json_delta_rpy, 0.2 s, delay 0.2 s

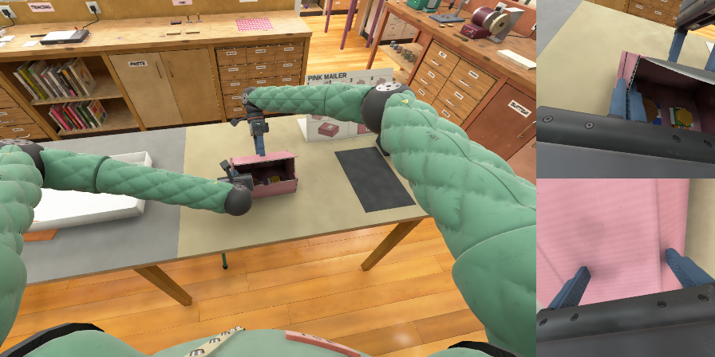R 789 62 120, -68 -16 -72, 70 18 -70, 110. L 679 149 120, 86 20 -47, 24 -97 1, 2. Base. Head 2 50. Camera 143 7 752, 63 2 -77, 4 -100 0

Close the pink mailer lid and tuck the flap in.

{"left": {"position": {"x": -1.6, "y": 0.0, "z": 1.3}, "grip": 0.20}}
